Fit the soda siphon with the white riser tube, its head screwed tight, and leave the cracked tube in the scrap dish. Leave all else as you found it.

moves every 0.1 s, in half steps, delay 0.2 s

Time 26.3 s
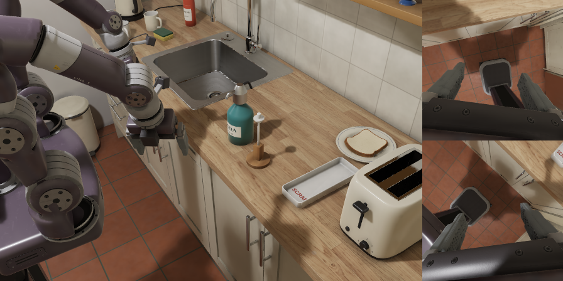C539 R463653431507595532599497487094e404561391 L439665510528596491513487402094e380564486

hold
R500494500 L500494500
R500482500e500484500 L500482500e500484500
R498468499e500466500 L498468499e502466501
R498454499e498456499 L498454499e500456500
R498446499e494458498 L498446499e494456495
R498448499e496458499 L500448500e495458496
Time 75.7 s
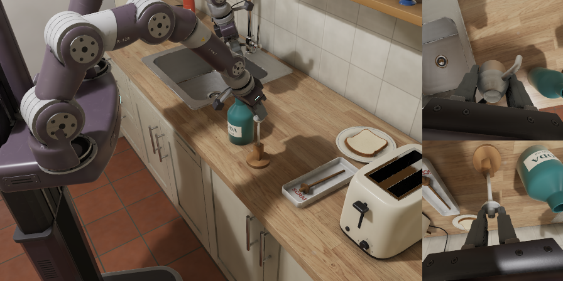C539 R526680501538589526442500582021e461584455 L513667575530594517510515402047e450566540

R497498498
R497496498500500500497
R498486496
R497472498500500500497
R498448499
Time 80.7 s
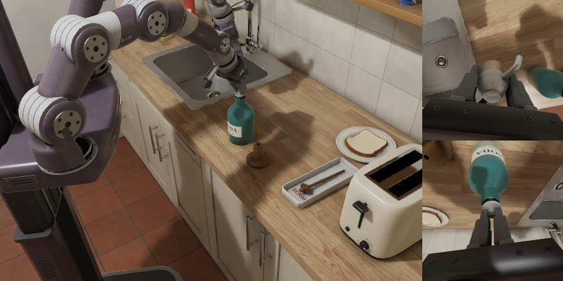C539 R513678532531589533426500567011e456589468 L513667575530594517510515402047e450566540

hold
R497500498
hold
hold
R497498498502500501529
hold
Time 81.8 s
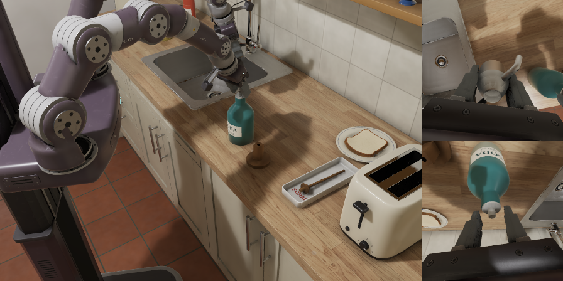C539 R513680532530589534426499567055e456590469 L513667575530594517510515402047e450566540

R492482458521538535500
R498500455530552549500
R502506458535558556500
R503506464535560556505
R499502469536560554500
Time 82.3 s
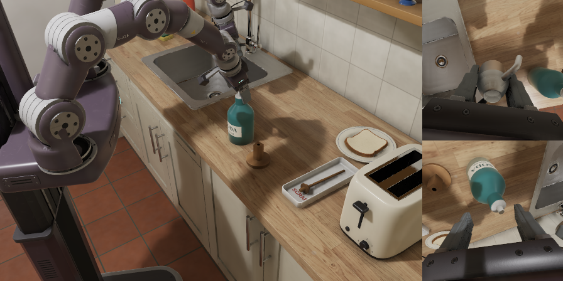C539 R511675523517589543453469583073e458584462 L513667575530594517510515402047e450566540

R497498475538560553503
R496498479538562553500
R497502485536562554500
R496506489538560553500
R495512496538560553505
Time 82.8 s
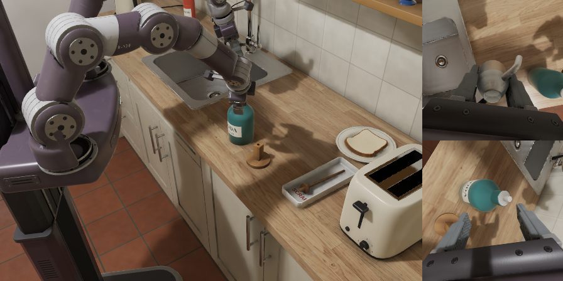C539 R512676517506576565524435573081e463587451 L513667575530594517510515402047e450566540

R494518501538562553500
R492526504539562551500
R491534508539562551500e487556497 Le502500501
R490546513540560549505
R489562517540560549500
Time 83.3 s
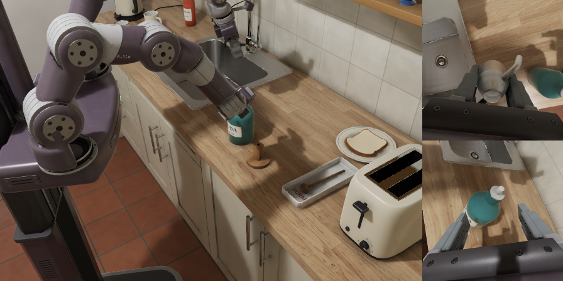C539 R511681517516554583581445520086e463595447 L513667575530594517510515402047e450566540

R488576521540560549503 L496498479498504503500
R487588526540560549500 L494498447495508509500
R492580527532548540500 L493498415492512517500
R501556531520530523500 L493496393491516521500
R512530537508514509500 L494496381490516523500
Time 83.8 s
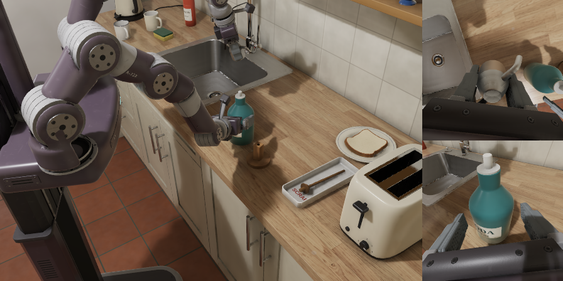C539 R509700523541536584591492460094e459616453 L513667569526595514505513401047e450565538

R517518539 L497496378489516524500
R519514538e484552500 L499498382489516524500e515502474
R516512535 L501502389488514521500
R509506525 L503510413492510517500
R503500512 L500520452
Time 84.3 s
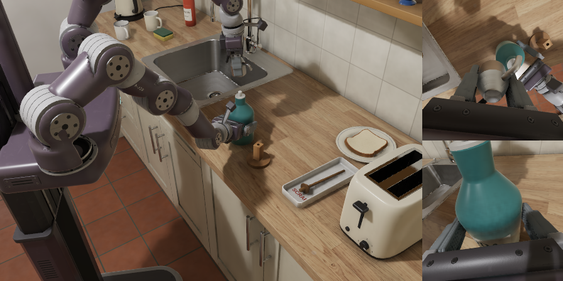C539 R513708533546534582587501451094e456631458 L512667539507600503489504401047e455564526

R499498502500500500460 L498522480498502503500
R497498500501500498460 L497512495
R497496500501500498490
R497498500500500500490
R498498499500500500490
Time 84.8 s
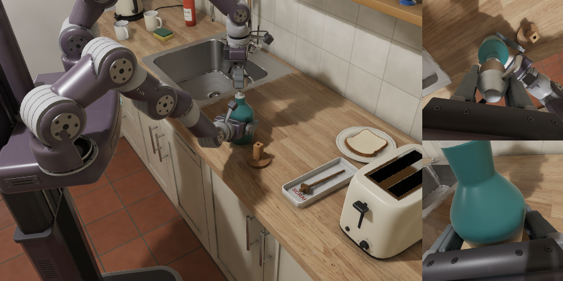C539 R515709535546534582587501451093e456635459 L512672530501600500486501401047e459568522

hold
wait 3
L498508496
L498522496
L498530496
L497530498
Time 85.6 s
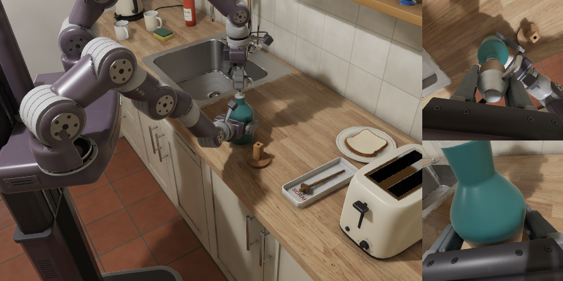C539 R515709535546534582587501451093e456635459 L512673530501600500486500401047e460568522

L497524498
L497516498
L498510496501506498500
L498506496501514498500
L498504496500526500500
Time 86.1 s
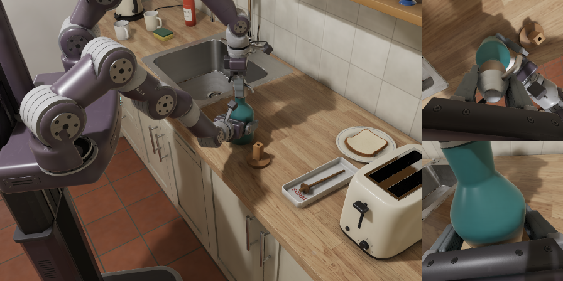C539 R515709535546534582587501451093e456635459 L512680530501600500485501401047e462572522

L497502498500536500500
L498504499500542500500
L500504497500542500500
L498504496500528500500
hold
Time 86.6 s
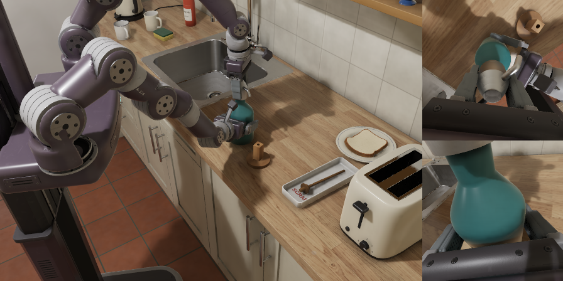C539 R515709535546534582587501451093e456635459 L512682530501600500458501409047e463574522

hold
hold
R497496498 L498500499
L500502497501508498500
L500502497501548498500
L498502496501592498500
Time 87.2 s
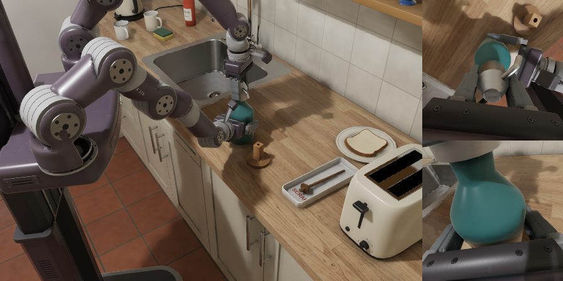C539 R515709535546534582587501451093e456635459 L512683530501600500450501413047e464574522

L500502497501616498500
R497498498500498500500 L500502497501620498500
L500502497501620498500
L500502497501620498500
L500502497501622498500
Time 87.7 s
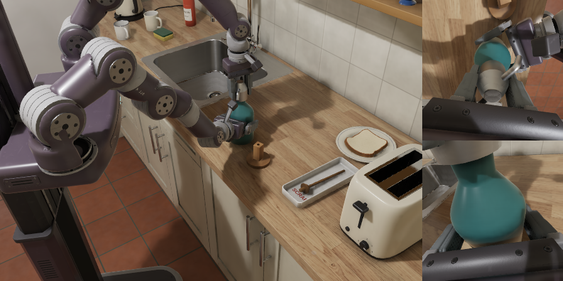C539 R515709535546534582587501451092e456635459 L512683530500600499404500472047e464575523

L500502497500622497500
L500502497500620497500
L500502497500620497500
L498502496500620497500
L498502496500620497500
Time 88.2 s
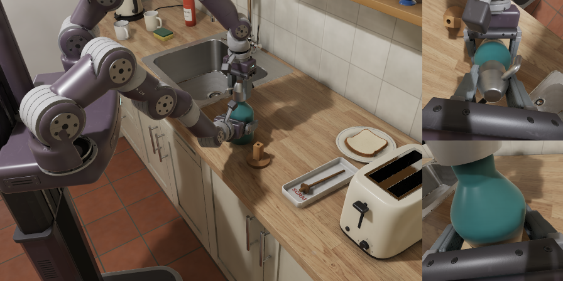C539 R514709535546534582587501451092e456635459 L512683530499600499430500572047e464575523

L498502496500620497500
L498502496500622497500
L498502496500622497500
L498502496500620497500
L498502496498620499500
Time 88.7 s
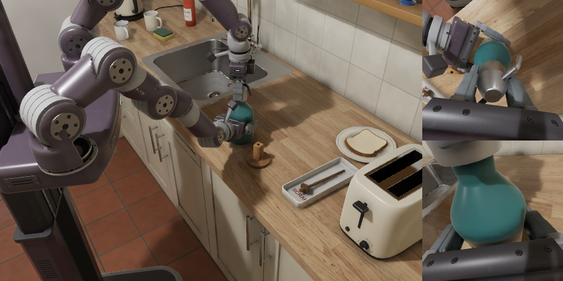C539 R514709535546534582587500451092e456635459 L512683530499600501531500595047e464575522

L498502496500620500500
L498502496500622500500
R498496499 L498502496500622500500
L498502496500620500500
L498502496500620500500
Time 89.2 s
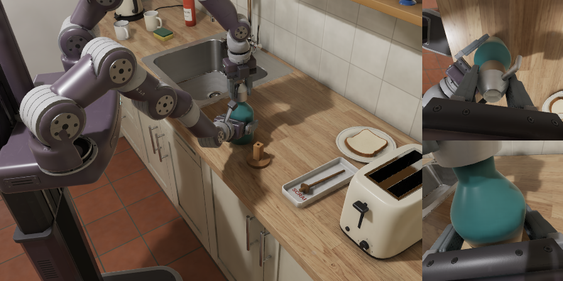C539 R514709535546534582587501451092e456635458 L512684530500600501599500517047e464575522

L498502496500620500500
L497502498500612500521
L497502498500572500500
L497502498500528500500
hold
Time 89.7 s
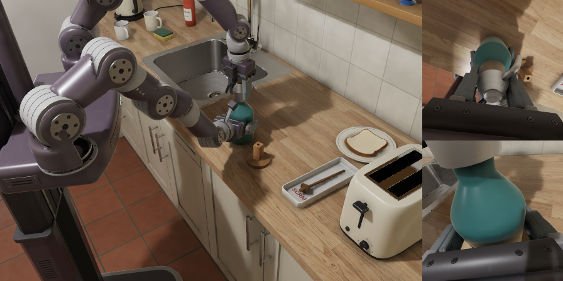C539 R514709535546534582587501451092e456635459 L512684530501600501562500422059e464575522

hold
L497496498501500498500
hold
hold
hold
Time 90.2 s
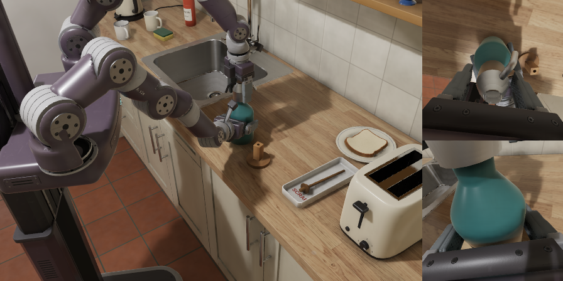C539 R515709535546534582587501451092e456635459 L512684530501600501552500415068e464575522

L498464496499498502500
L498432496499494502500
L497420498499490502500
L497432498500480500500
L497458498500446500500
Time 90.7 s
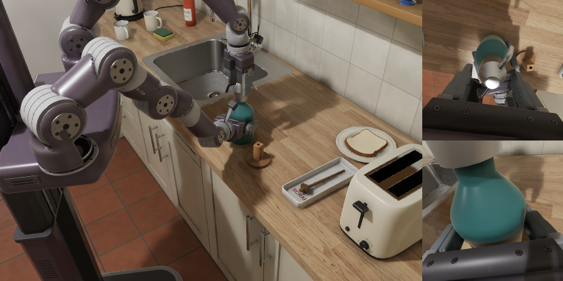C539 R515709535546534582587501451092e456635459 L512676530501600501554500416068e461571522

L500484497498410499500
L500498497497392500500
L497500498499388502500
L497498498500388500500
L497498498500388500500
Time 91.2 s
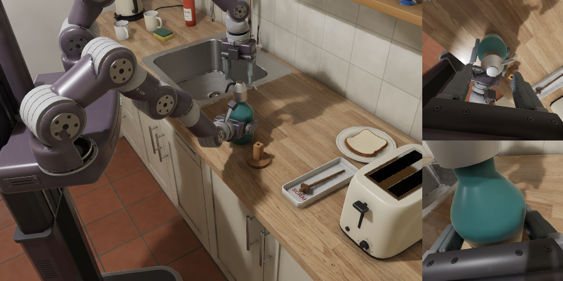C539 R515709535546534582587501451092e456635459 L512669530501600500595499468068e458566522

L498498496500388500500
L497498498500386500500
L497498498500388500500
L497498498500388500500
L498498496500388500500
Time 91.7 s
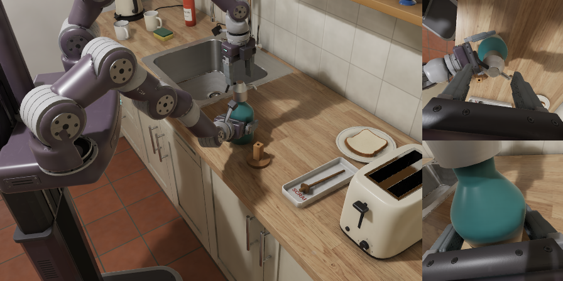C539 R515709535546534582587501451092e456635459 L512669530501600500576499565068e458566521

L498498496498388499500
L498498499498388499500
L498496499500388500500
L497496498500386500500
L498498496500386500500
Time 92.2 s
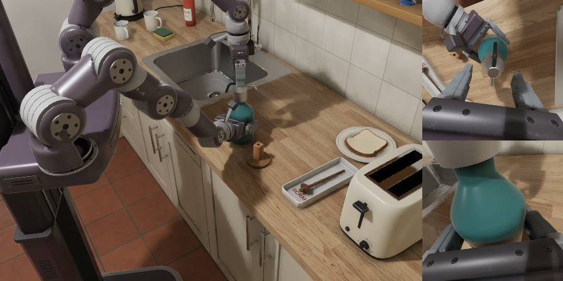C539 R515709535546534582587501451092e456635459 L512669530501600500485500599068e458566521

L498498496498388499500
L497498498498388499500
L497498498500388500500
L497498498500388500500
L500498497500388500500
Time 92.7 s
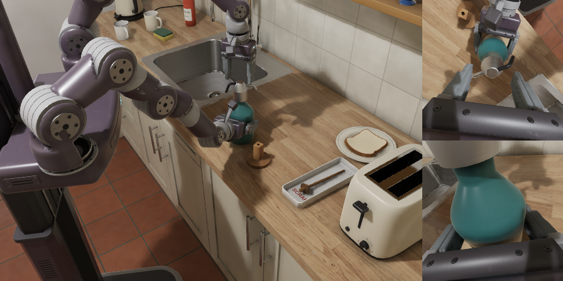C539 R515709535546534582587501451092e456635459 L512669530501600500407501538068e458566521

L497498498498388499500
L497498498498388499500
L497502498500388500500
L500526497500392500500
L500552497500400500500
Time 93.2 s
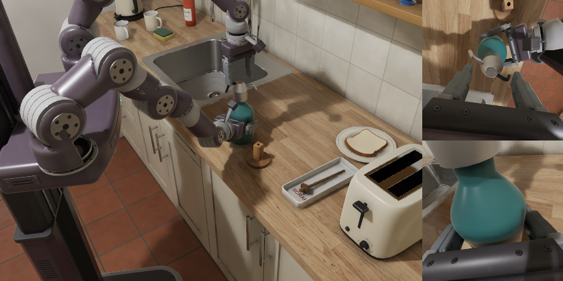C539 R515709535546534582587501451092e456635459 L512669530501600500420500441068e458567522

L497564498500416500500
L497558498501432498500
L497538498501452498500
L498516496501472498500
L497504498500488500500
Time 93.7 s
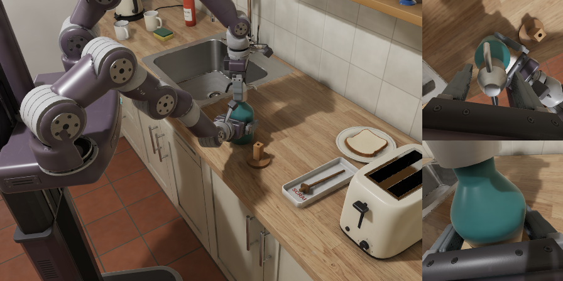C539 R515709535546534582587501451092e456635459 L512682530501600500484500401068e463574522

hold
hold
hold
L498496496501500498460
L498496496501500498460
L497496498500500500460
